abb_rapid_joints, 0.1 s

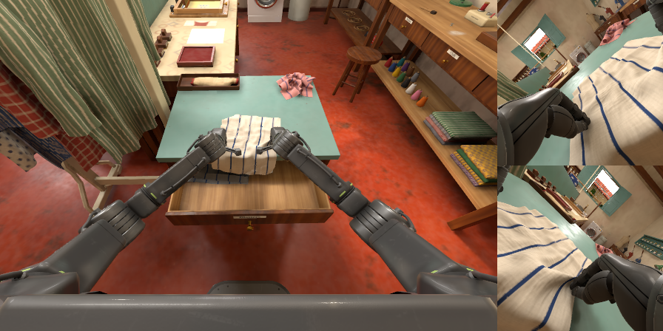R joints 36 19 -48 83 1 -58 50, 633 -96 813, 26 0 -97, 97 2 26, 0, tips 13 36 104, 20 41 105, 6 40 105, -8 36 47, -18 35 43. L joints 36 20 -50 84 -1 -59 54, 629 98 813, 27 0 -96, -96 -1 -27, 0, tips 12 -37 104, 20 -40 105, 5 -42 105, -8 -36 47, -19 -36 43. Torso joints 720. Base. Head 0 54. Camera 124 0 1380, 58 0 -81, 0 -100 0
T_ROB_R: MoveAbsJ [36.5,19.1,-48.2,82.8,1.1,-58.1,49.6], vmax, fine, tool0;
T_ROB_R: g_MoveTo 0.0;
T_ROB_R: Set_thumb [12.9,36.3,103.9];
T_ROB_R: Set_index [20.0,40.6,105.1];
T_ROB_R: Set_middle [5.9,40.4,105.3];
T_ROB_R: Set_ring [-8.2,36.3,47.0];
T_ROB_R: Set_little [-18.0,35.0,42.9];
T_ROB_L: MoveAbsJ [36.3,20.1,-49.9,84.1,-0.7,-58.7,53.8], vmax, fine, tool0;
T_ROB_L: g_MoveTo 0.0;
T_ROB_L: Set_thumb [12.2,-37.5,103.6];
T_ROB_L: Set_index [19.8,-40.2,105.0];
T_ROB_L: Set_middle [5.1,-41.5,104.9];
T_ROB_L: Set_ring [-8.3,-36.4,47.0];
T_ROB_L: Set_little [-18.6,-35.5,42.9];
Set_torso [719.7];
Set_base [0.0,0.0,0.0];
Set_head [0.0,54.5];

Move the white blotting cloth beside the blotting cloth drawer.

T_ROB_R: MoveAbsJ [38.5,17.4,-48.2,77.8,1.3,-55.3,48.9], vmax, fine, tool0;
T_ROB_R: Set_thumb [13.6,46.2,100.1];
T_ROB_R: Set_index [18.3,34.7,102.9];
T_ROB_R: Set_middle [4.9,35.9,102.9];
T_ROB_R: Set_ring [-8.3,36.5,47.6];
T_ROB_R: Set_little [-17.8,35.0,43.0];
T_ROB_L: MoveAbsJ [38.0,18.6,-50.0,79.6,-0.8,-56.3,53.2], vmax, fine, tool0;
T_ROB_L: Set_thumb [13.5,-44.6,100.1];
T_ROB_L: Set_index [18.7,-35.2,103.0];
T_ROB_L: Set_middle [4.7,-37.4,102.5];
T_ROB_L: Set_ring [-8.4,-36.2,47.5];
T_ROB_L: Set_little [-18.4,-35.5,43.0];
Set_base [-0.1,0.0,0.0];
Set_head [0.1,54.4];
